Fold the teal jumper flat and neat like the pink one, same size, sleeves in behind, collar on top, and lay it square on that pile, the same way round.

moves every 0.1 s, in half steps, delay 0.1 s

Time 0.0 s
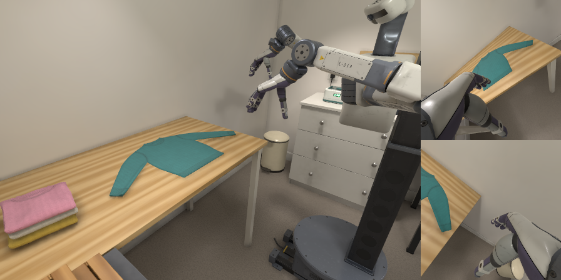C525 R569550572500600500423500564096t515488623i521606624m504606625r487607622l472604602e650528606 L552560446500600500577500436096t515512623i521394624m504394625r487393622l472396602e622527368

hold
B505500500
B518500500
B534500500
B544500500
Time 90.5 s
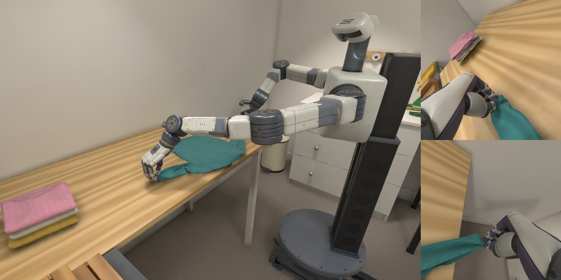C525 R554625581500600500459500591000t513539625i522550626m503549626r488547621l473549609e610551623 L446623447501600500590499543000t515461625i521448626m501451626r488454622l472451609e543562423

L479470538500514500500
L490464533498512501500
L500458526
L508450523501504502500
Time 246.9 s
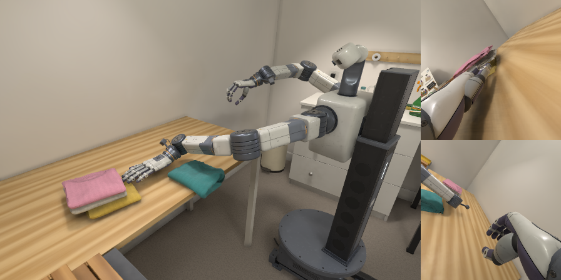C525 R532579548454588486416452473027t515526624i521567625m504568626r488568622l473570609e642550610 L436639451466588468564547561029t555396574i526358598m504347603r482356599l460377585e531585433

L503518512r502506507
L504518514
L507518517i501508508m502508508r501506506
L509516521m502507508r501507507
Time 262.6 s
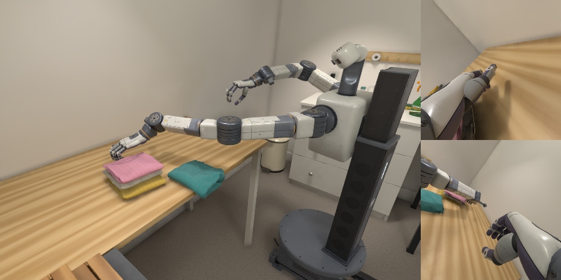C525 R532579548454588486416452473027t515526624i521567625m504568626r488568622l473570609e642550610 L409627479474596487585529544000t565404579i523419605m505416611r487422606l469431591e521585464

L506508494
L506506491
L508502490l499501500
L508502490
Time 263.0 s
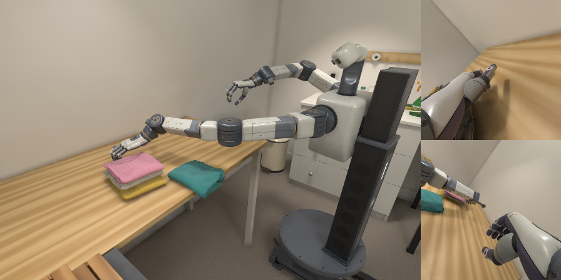C525 R532579548454588486416452473027t515526624i521567625m504568626r488568622l473570609e642550610 L410629478473595486585530543000t565404579i523419605m505416611r487422606l469431591e521585461

L508500490l498501500
L508500490
L508500490
L507502493l499500500
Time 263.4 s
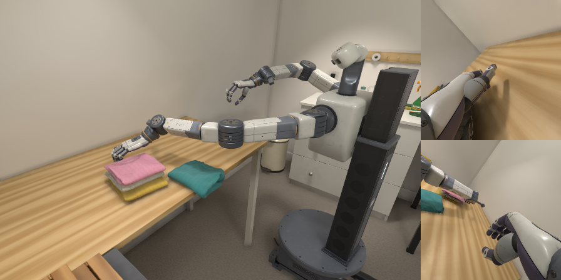C525 R532579548454588486416452473027t515526624i521567625m504568626r488568622l473570609e642550610 L412628475473595486585530543000t565404579i523419605m505416611r487422606l468432591e522585457

L509502492
L508502490
L506500491
L504500492
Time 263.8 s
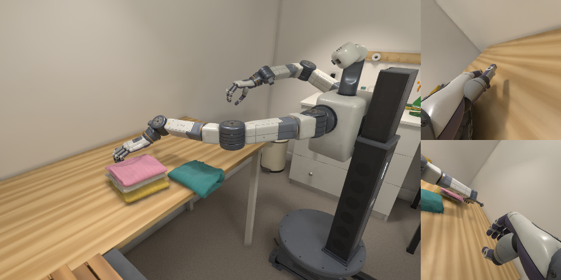C525 R532579548454588486416452473027t515526624i521567625m504568626r488568622l473570609e642550610 L414629474473595486585530543000t565404579i523419605m505416611r487422606l468432591e523585453

hold
hold
hold
L502498499502498499500
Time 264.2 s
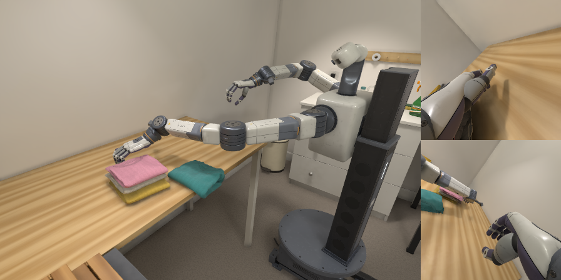C525 R532579548454588486416452473027t515526624i521567625m504568626r488568622l473570609e642550610 L414628473473595486585530543000t565404579i523419605m505416611r487422606l468432591e523585453

L503494498
L505494497
L507496496
L507498493
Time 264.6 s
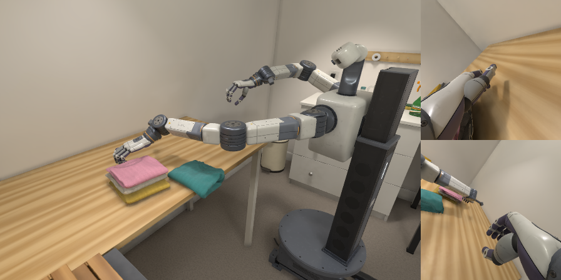C525 R532579548454588486416452473027t515526624i521567625m504568626r488568622l473570609e642550610 L415627473474596487585529543000t565404579i523419605m505416611r487422606l468432591e523585451

L508498490
L509498489l501500500
L509498489
L506498491
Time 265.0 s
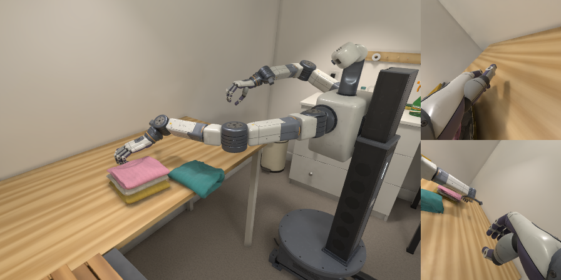C525 R532579548454588486416452473027t515526624i521567625m504568626r488568622l473570609e642550610 L417627470474596487585529544000t565404579i523419605m505416611r487422606l469431591e525584448

hold
Ll499500500
hold
L498498501
L494488506
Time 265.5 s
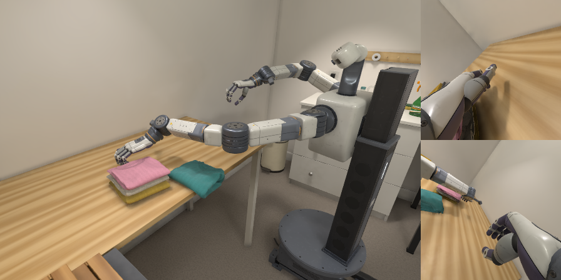C525 R532579548454588486416452473027t515526624i521567625m504568626r488568622l473570609e642550610 L417627470474596487585529544000t565404579i523419605m505416611r487422606l468431591e525584447

L490474514
L493450512
L501428504
Re502500499 L509418499499502503500e504474485
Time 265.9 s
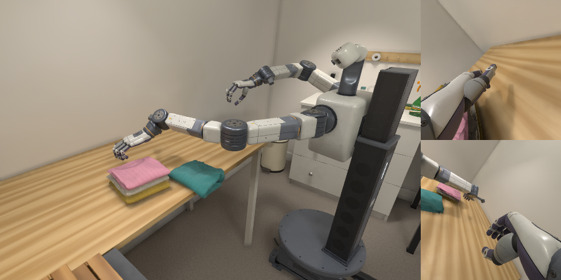C525 R532579548455588486416452473027t515526624i521567625m504568626r488568622l473570609e642550610 L416617472474596487585529544000t565404579i523419605m505416611r487422606l468431591e524582450

L520420494499506506500
L543428478497510509500
L563438465495514511500
L578452455494516513500
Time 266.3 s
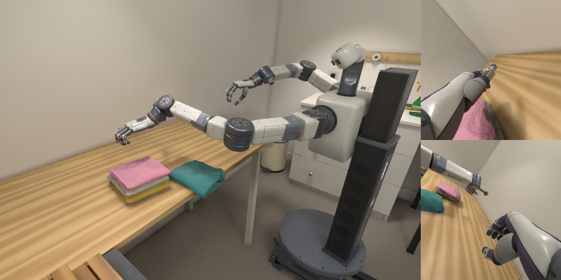C525 R532579548455588486416452473027t515526624i521567625m504568626r488568622l473570609e642550609 L424601468467593486586536537000t565404579i523419605m505416611r487422606l468431591e529579436

L584464454496516512500
L585476458498520511500
L583484462498524511500e578522412
L586488463498526511500e584530420
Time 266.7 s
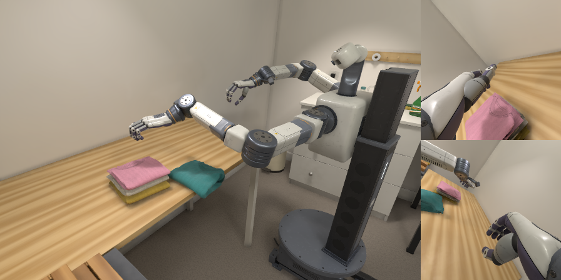C525 R532579548455588486416452473027t515526624i521567625m504568626r488568622l473570609e642550609 L442594459456589489586545523000t565404579i523419605m505416611r487422606l468431591e545583415

L588490466499526510500
L591492466499526510500
L593492467499526510500
L588496470499524510500
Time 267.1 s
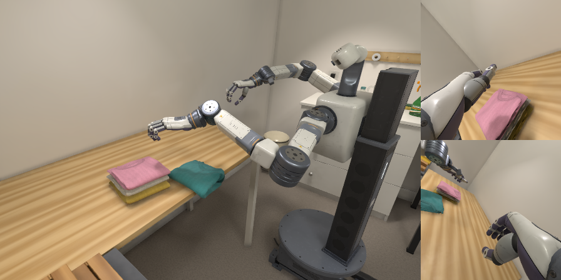C525 R532579548455588486416452473027t515526624i521567625m504568626r488568622l473570609e642550609 L461592452447585497585553506000t565404579i523419605m505416611r487422606l468431591e566589400

L582498475499522510500
L564498481500518507500e581524473
L549500484501514504500e563520482
L526502492
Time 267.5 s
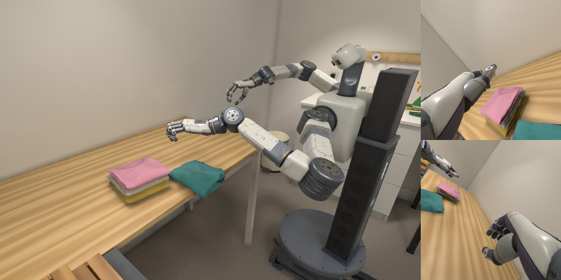C525 R532579548454588486416452473027t515526624i521567625m504568626r488568622l473570609e642550609 L476591448442581504581558494000t565404579i523419605m505416611r487422606l468431591e584594394

L508502497500502500500
hold
hold
L500500500
Lt507509506i499498506m500499501
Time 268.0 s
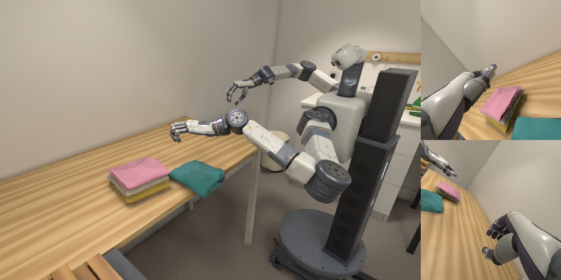C525 R532579548454588486416452473027t515526624i521567625m504568626r488568622l473570609e642550609 L477591448442581505581558494000t565404579i523419605m505416611r487422606l468431591e585594393

Lt511537525i499490516m500496505r500496505l501498503
Lt494568540i498479518m499487511r501487512l502490511
Lt456588538i498482512m499485511r501479514l503474513
Lt446572521i499488503m499485508r501481509l502469506
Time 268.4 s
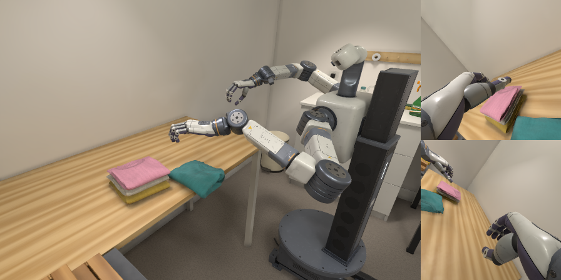C525 R532579548454588486416452473027t515526624i521567625m504568626r488568622l473570609e642550609 L477591448442581505581558494053t561468620i521398625m504403622r487408618l470418603e585594393

Lm500492503r500486503l502477499
Lt483519497m500495501r500493501l501491498
Lt490507498
Ll501500500
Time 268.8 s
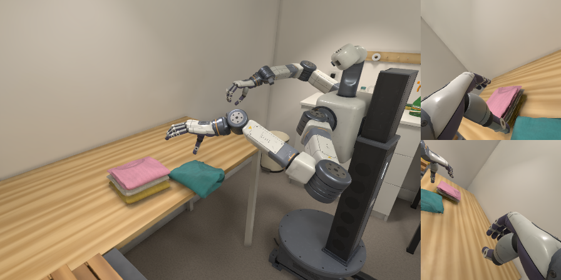C525 R532579548454588486416452473027t515526624i521567625m504568626r488568622l473570609e642550609 L477591448442581505581558494096t520511623i521394624m504394625r487393622l471396602e585594393

hold
R501500502 L499500503 B500500501
R502500506500502500500 L498500508500502500500 B500500503
R504500509 L496500512t500501500 B500500504
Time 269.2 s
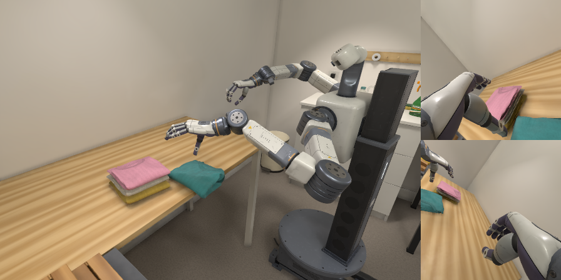C525 R532579548454588486416452473027t515526624i521567625m504568626r488568622l473570609e642550609 L477591448442581505581558494096t515512623i521394624m504394625r487393622l472397603e585594393

R505500511500502500500 L495500518500502500500 B500500506
R506500513500504500500 L494500521500504500500 B500500508
R507500517500504500500 L495500525500504500500 B500500510
R509500521500504500500 L493500529500504500500 B500500512
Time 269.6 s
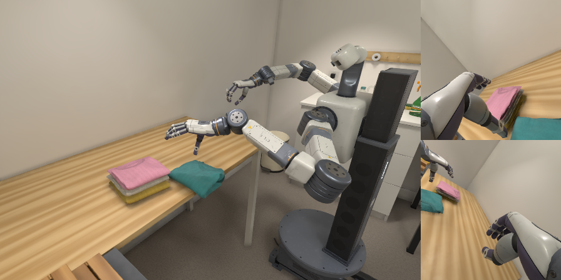C525 R532579548454588486416452473027t515526624i521567625m504568626r488568622l473570609e641550611 L477591448442581505581558494096t515513623i521394624m504394625r487393622l472397603e584593392

R509500525500506500500 L490500535500506500500 B500500513
R510502527500506500500 L489502538500506500500 B500500515
R512500528500506500500 L489500541500506500500 B500500516
R513500530500506500500 L488500544500508500500 B500500518
